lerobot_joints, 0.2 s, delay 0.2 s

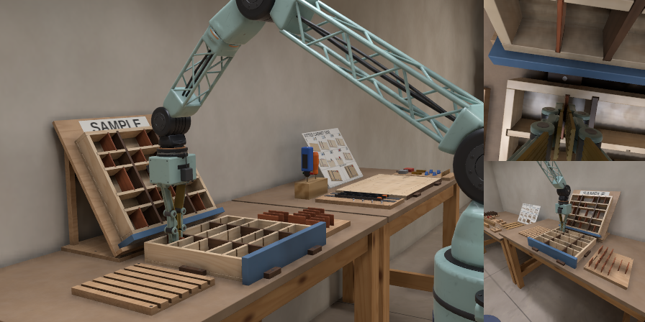R joints 7 52 83 0 45 -8, 928 -103 60, 0 0 -100, 3 -100 0, 3. Torso joints 149. Camera -177 1108 477, 58 -81 -12, -82 -58 -2
{"j1.pos": 6.5, "j2.pos": 52.1, "j3.pos": 83.0, "j4.pos": 0.0, "j5.pos": 45.0, "j6.pos": -8.0, "grip.pos": 2, "t1.pos": 148.6}

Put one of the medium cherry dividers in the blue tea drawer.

{"j1.pos": 6.5, "j2.pos": 52.4, "j3.pos": 83.0, "j4.pos": 0.0, "j5.pos": 44.9, "j6.pos": -8.0, "grip.pos": 0, "t1.pos": 148.5}
